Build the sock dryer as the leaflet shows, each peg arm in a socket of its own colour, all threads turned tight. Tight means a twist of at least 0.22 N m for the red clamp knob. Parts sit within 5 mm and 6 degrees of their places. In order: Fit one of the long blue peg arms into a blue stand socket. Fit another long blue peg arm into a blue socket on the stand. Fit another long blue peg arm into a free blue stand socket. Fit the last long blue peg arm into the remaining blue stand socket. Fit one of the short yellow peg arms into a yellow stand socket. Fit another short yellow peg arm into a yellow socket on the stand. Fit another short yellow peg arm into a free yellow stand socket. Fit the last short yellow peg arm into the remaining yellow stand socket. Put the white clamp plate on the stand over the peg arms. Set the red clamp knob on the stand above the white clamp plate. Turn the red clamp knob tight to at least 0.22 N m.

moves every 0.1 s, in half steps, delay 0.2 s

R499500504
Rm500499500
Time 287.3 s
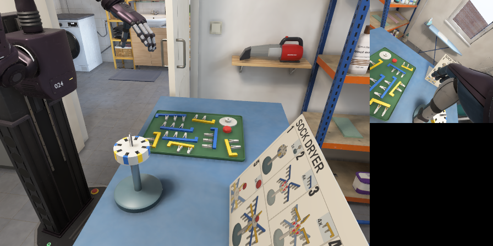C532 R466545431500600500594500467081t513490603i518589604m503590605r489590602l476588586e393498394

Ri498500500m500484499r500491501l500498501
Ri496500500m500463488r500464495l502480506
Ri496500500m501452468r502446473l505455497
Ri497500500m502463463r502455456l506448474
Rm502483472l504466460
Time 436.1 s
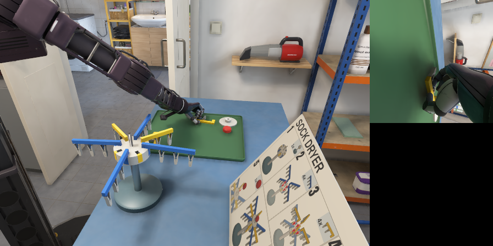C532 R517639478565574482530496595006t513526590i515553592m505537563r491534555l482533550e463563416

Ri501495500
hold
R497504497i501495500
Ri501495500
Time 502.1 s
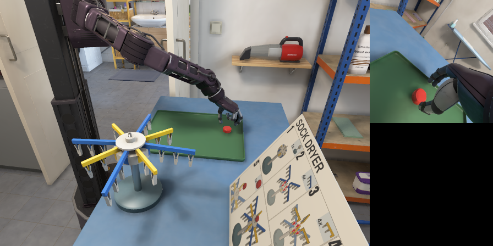C532 R543628457500600500598500483043t512511605i519567605m505567605r491534555l482533550e464550443

R497526501
R499516504
R497508501
hold
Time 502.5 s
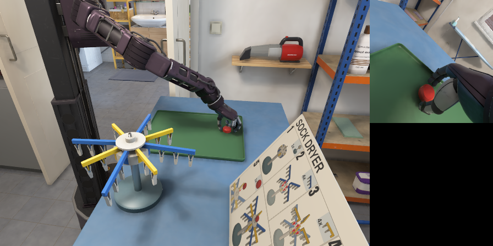C532 R543635457500600500599500483043t512511605i519567605m505567605r491534555l482533550e465555446

R497498501
Rt500505500i500495500m500495500
hold
Rt500505500i500495500m500495500
Rt500504500i500494500m500495500
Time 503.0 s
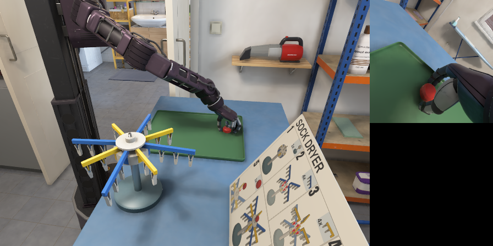C532 R543636457500600500599500483042t513512605i519566605m505566605r491534555l482533550e465556447

Rt500504500m500495500
Rt500504500i500494500m500495500
Rt500499500i500499500m500495500
Rt500504499i500497499m500499499
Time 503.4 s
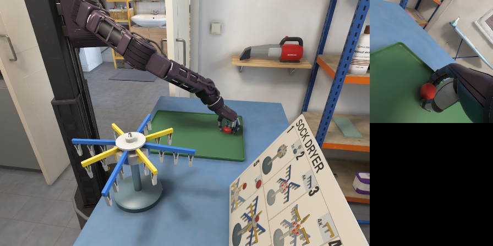C532 R543636457500600500599500483030t513517605i520560606m505560605r491534555l482533550e465556447

Rt501510498i500496499m500498499r500500498l500500499
Rt501516496i500494498m500497498l500500498
Rt501514497r500500498
Ri499493498m500495498r500500498l501500498
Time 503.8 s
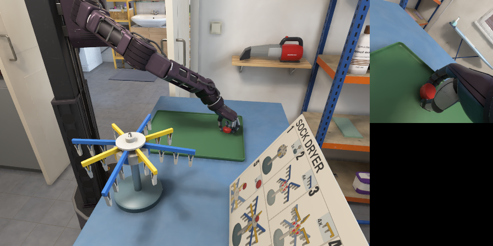C532 R543636457500600500598500483029t513517604i520558605m505558605r491534555l482533550e465556447

Rr500500498l501500498
Rm500494499r500500498
hold
Rr500500498l500500498
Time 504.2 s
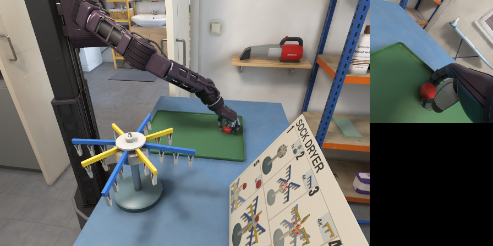C532 R543636457500600500598500483027t512519604i520559605m505558605r492534552l483533547e465556447

R499494502
R499488502e501488496
R497474501r500501498l500501498e499480489
R497458501e493472481
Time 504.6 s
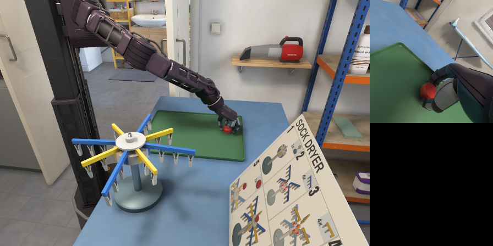C532 R543635457500600500599500483027t512519604i520559605m506558605r492534550l482533545e465556447

R497448501e492472479
R497452501t502512498m500494498r500501498l500501499e491474482
R497466503
hold
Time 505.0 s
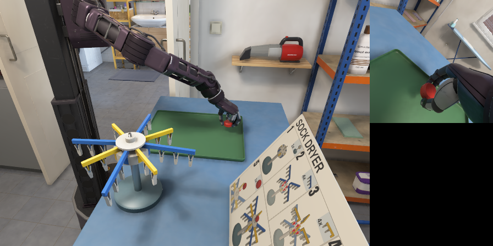C532 R543628457500600499598500483027t512519604i520559605m506558605r492535548l482534543e464551444

hold
R499498502
hold
hold
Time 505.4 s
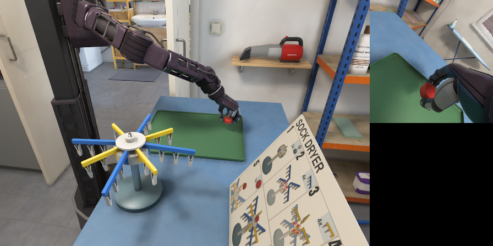C532 R543625457500600500598500483028t513518605i520559605m506558605r492536547l482535543e464549442

R497490501
R497478501e501480498
R497464501e501466498
R497450501e499456497
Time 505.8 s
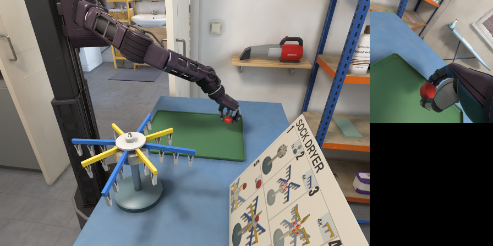C532 R543624457500600500599500483028t513518605i520559605m506558605r492536547l482535543e464548442

R497448503e497456497
R497450501e498456499
R497452501e500454500
R499454502e500454500
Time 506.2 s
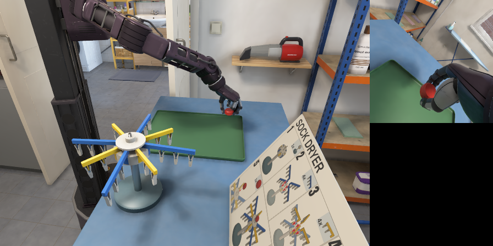C532 R543614457500600500598500483028t513518605i520559605m506558605r492536547l482535543e463540441

R499456504e500458500
R497460503e500460500
R497458501e500460500
R497458501e500458500
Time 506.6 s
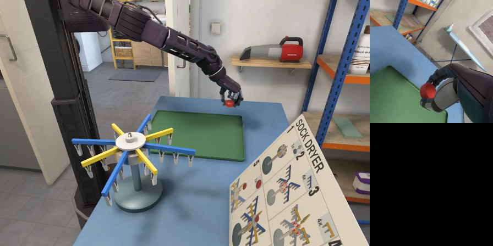C532 R543606457500600500598500483028t513518605i520559605m506558605r492536547l482535543e463532441

R497458501e500460500
R497458501e500460500
R497458501e500460500
R497458501e500458500
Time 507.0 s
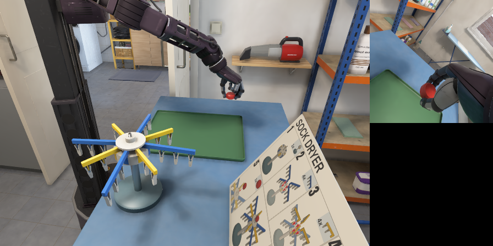C532 R543597457500600500599500483028t513518605i520559605m506558605r492536547l482535543e463523441

R499464504e501462503
R499476504e503472505
Rt500512498i499493499
R497496501
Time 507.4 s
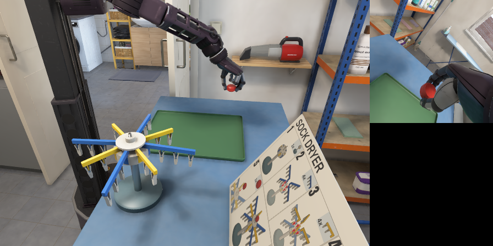C532 R543590457500600500599500483028t513518605i520559605m506558605r492536547l482535543e463515442

hold
hold
hold
B499498502
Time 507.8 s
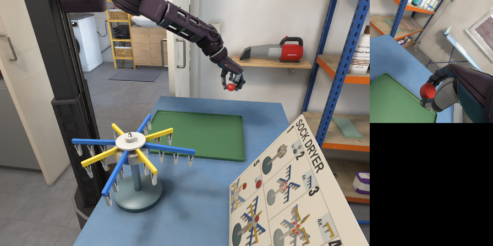C532 R543590457500600500599500483028t513518605i520558606m506558605r492536547l482535543e464514442

B496492510
B491483522
B485472535
B480463546
B476455555
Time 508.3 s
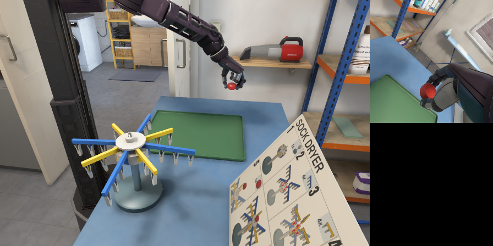C532 R544589459500600499599500486028t513518605i520558606m506558605r492536547l482535543e465514441

B474450562
B473445567
B474445567
B474446567
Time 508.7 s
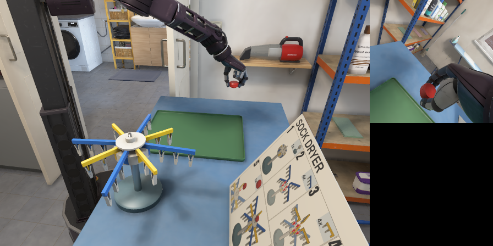C532 R547589464500600500600500501028t513518605i520558606m506558605r492536547l482535543e472514434

B475451562
B477455556
B481463546
B485472535
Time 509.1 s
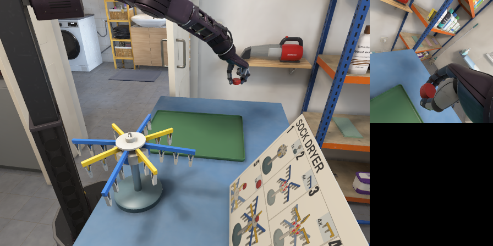C532 R551590472500600500598500521028t513518605i520558606m506558605r492536547l482535543e483514429

B491483522
B496493509
hold
hold
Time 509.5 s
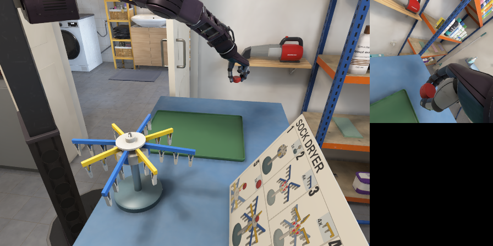C532 R552589477500600500595500531028t513518605i520558606m506558605r492536547l482535543e489513426

hold
hold
Rt501513497m499494498
hold
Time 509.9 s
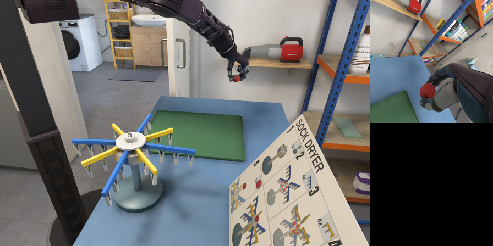C532 R551589478500600499595500532028t513518605i520558606m506558605r492536547l482535543e489514426

hold
hold
R498498487499502497500
R498500466499504497500
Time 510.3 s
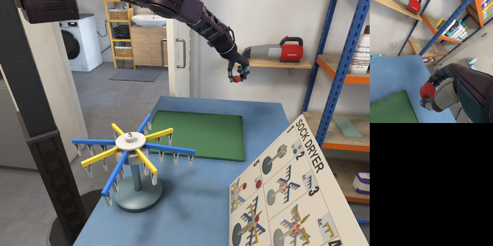C532 R552590477500600500595500532027t513518605i520559606m505558605r492536547l482535543e489514426

R498504432497510495500
R498504405496514492500
R495504383496516492500
R491502376496516492500
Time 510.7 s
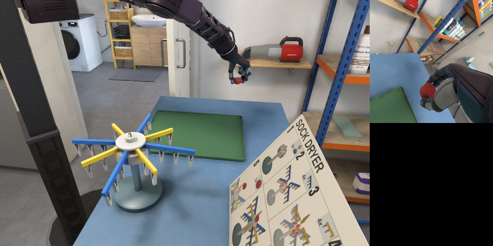C532 R552590471502600499596499529027t513518605i520559606m505558605r492536547l482535543e488513422

R484502371496516492500
R478500371496518492500
R469498373495518494500
R461496372495516494500
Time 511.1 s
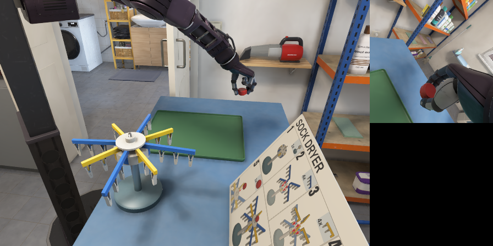C532 R551591446507600495598494518027t513518605i520559606m505558605r492536547l482535543e481511408

R454492374497516495500
R447490376499514496500
R439488380499514497500
R432488382498514499500
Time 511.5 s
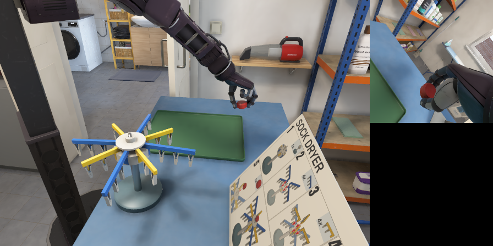C532 R545590420510599492599490506027t513518605i520559606m505558605r492536547l482535543e472506395

R427486391500516500500
R421484398502516501500e447456460
R415482404501516503500e441458462
R410480407503516503500
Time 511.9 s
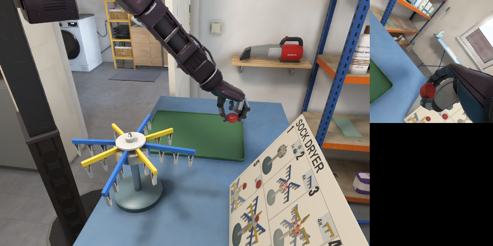C532 R532588396511599491599489497027t513518605i520559606m505558605r492536547l482535543e463497385

R404478413503516503500
R396476417505516504500
R391474426505518506500
R389472434506518506500
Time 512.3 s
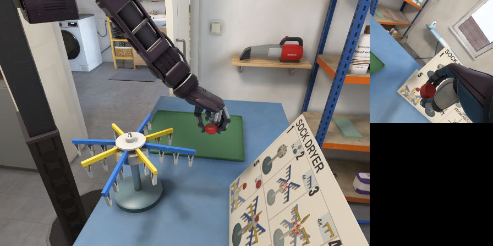C532 R515584377509599491598490485027t513518605i520559606m505558605r492536547l482535543e449488378

R388470444506518506500
R386470449507520504500
R389470459507520504500
R399472468506518506500
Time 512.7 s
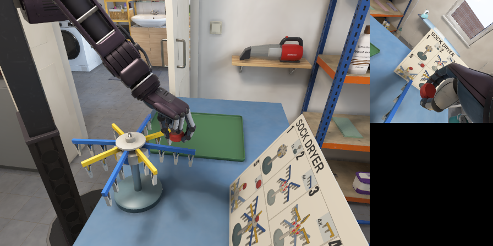C532 R492579363504600495596494473027t513518605i520559606m505558605r492536547l482535543e430481373

R424478480506512506500
R453486489505508504500
R478494495
R494498500
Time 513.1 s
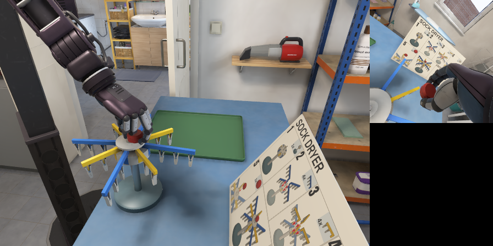C532 R472574355501600499592499461027t513518605i520559606m505558605r492536547l482535543e414475373

hold
hold
hold
hold
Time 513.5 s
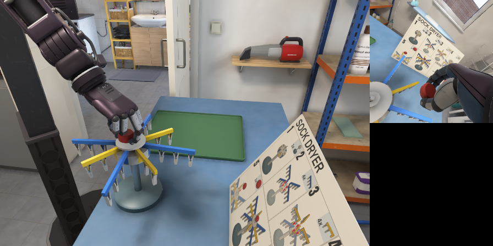C532 R469573354500600500592500460027t513518605i520559606m505558605r492536547l482535543e411474373

R503498505
hold
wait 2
B499500501
B493503510
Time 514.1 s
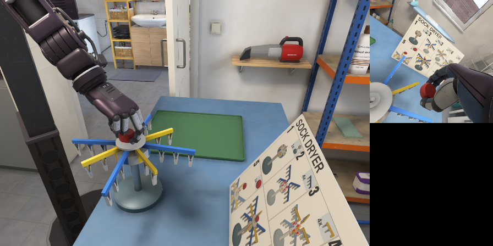C532 R470573355500600500592500460027t513518605i520559606m505558605r492536547l482535543e411474373

B482508527
B469513545
R491496503 B461516556
B459517560
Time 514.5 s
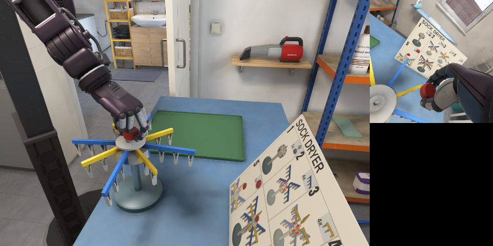C532 R472573359500600500594500465027t513518605i520559606m505558605r492536547l482535543e411474374

B463515555
B471512542
B484507524
hold
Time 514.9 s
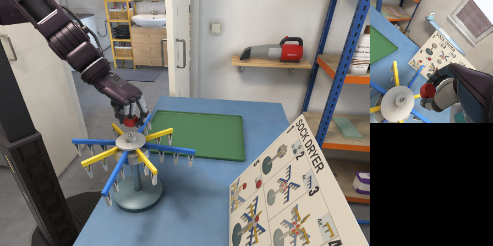C532 R469572370501600500598500481027t513518605i520559606m505558605r492536547l482535543e410474376

hold
hold
hold
hold
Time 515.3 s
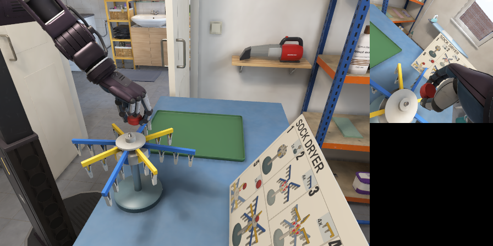C532 R471573373500600500599500483027t513518605i520559606m505558605r492536547l482535543e410474376

hold
hold
hold
R497504510
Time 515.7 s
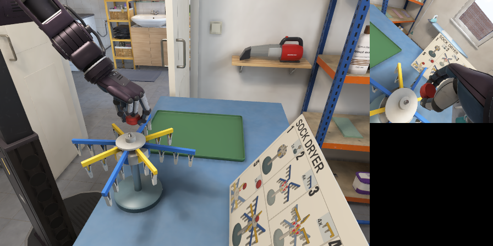C532 R470573372500600500599500483027t513518605i520559606m505558605r492536547l482535543e409474376

R489510513t500512497i499492498m501494497
R479520519499500502500
R478526524501500503500
R482530524501500503500
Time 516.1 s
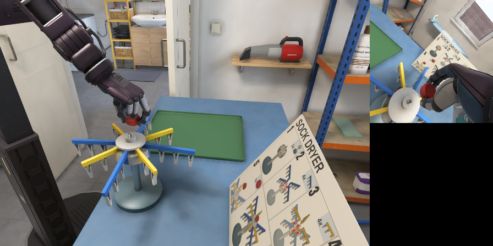C532 R469574373500600500599500483027t513518605i520558605m505557605r492536547l482535543e409475376

R488530517t501513497i499494499m500495499
R495524509499500502500
R498514506
hold
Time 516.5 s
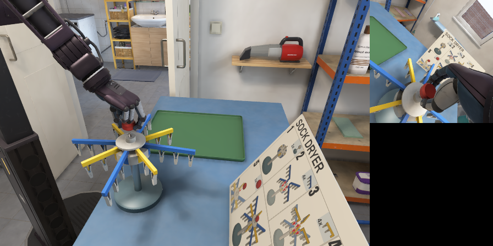C532 R466581377499600501599501483028t512518604i520558605m506558605r492536547l482535543e409479375

R499500504
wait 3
R499502502
R499506502
R499508504
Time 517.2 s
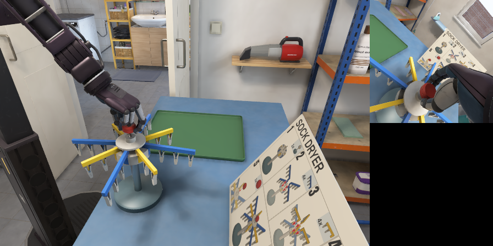C532 R466582377498600501599502483028t512518604i520559606m506558605r492536547l482535543e409480375

R501508504
R501510503
R501510503
R499508504
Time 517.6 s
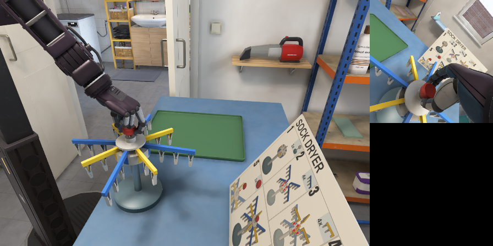C532 R466584377498600501599502483028t512518604i520559606m506558605r492536547l482535543e409482374

Rt503513497i499493498m499494498
R501498504
hold
hold
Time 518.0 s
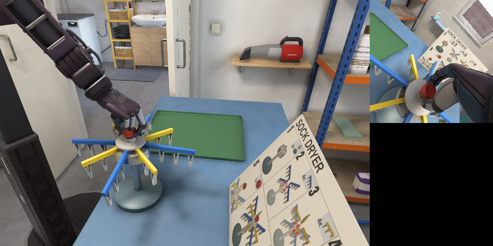C532 R466585376498600501599502483027t512518604i520558605m506558605r492536547l482535543e409483374

hold
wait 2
R500498506499530497500t504516497m500494498
R500498506497564497500t504518496i499492498m500493497
R500498506499592497500
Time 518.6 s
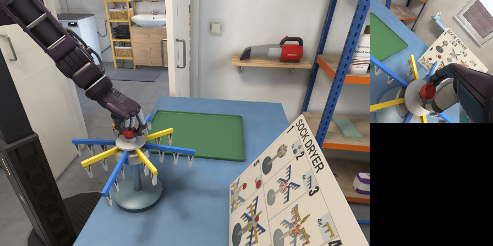C532 R466585376498600501598502482028t512518604i520558605m505557605r492536547l482535543e409483374

R500498506498606499500
R502498507498614499500
R500498506499618502500
R500498506499616502500
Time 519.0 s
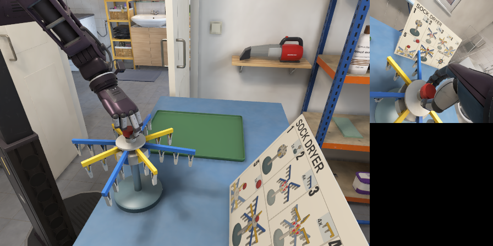C532 R465585376500600500569500427027t512518604i520558605m506558604r492536547l482535543e417483376

R502498507499614502500e564522524
R502498507498604499500e566510529
R502498507498586499500t504513497i499493498m500494498e563498532
R503498505500550500500t501504499i500497499m500498499
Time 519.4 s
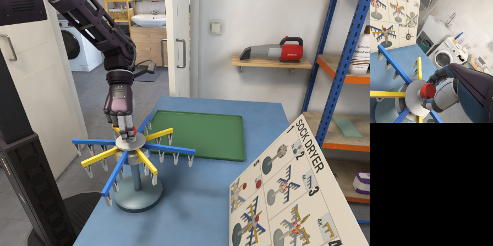C532 R465585377500600500497500400027t512519604i520558605m506558605r492536547l482535543e428487379

R503498505500520500500t500498500i500501500m500501500
Rt500496500i500502500m500502500
R501498504500494500500t501494500i500504500m500504500
R501498504500468500500i500505500m500505500r500500503l500500502
